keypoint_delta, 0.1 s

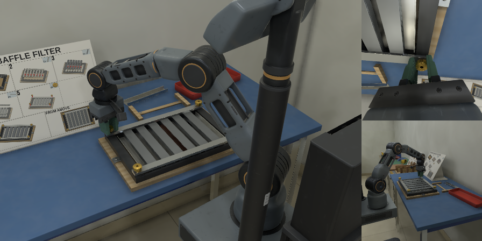R -225 715 1023, 1 100 0, -69 0 -73, 23. Base. Camera 766, 1 56 83, 100 -1 0

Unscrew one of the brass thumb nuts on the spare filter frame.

R501500500510500511489500489 B500500500
